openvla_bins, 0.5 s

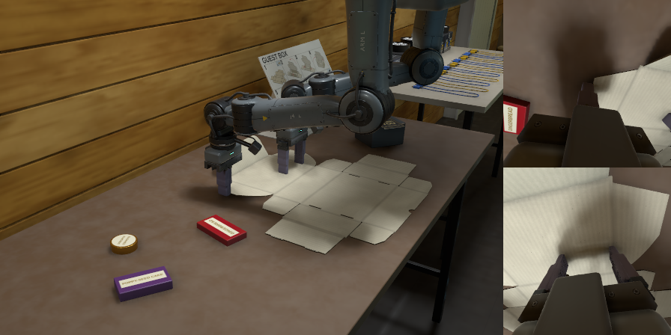R 115 -10 1534, 0 92 39, 57 -32 76, 80. L -70 58 1363, 1 91 42, 56 -35 75, 0. Base. Camera 611, 1 -92 -39

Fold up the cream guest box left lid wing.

128 128 128 128 128 128 218 137 97 128 145 124 138 1 128 128 128
